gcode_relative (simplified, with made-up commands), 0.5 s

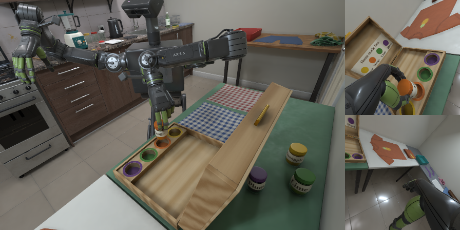R 341 -403 296, 0 0 -100, 100 0 0, 96, tips 15 -12 123, 21 106 124, 4 106 125, -13 107 122, -28 104 102. L 453 50 124, -1 -1 -100, -92 -39 1, 38, tips 14 -20 124, 24 -73 125, 6 -73 125, -10 -43 56, -22 -42 51. Base. Camera 964 151 505, -82 -9 -56, -5 100 -8

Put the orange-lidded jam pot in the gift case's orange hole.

T1 G91 G1 X0.2 Y0.0 Z-0.1
T2 G91 G1 X3.7 Y0.2 Z-10.8 A0.0 B0.0 C0.0 S23.7
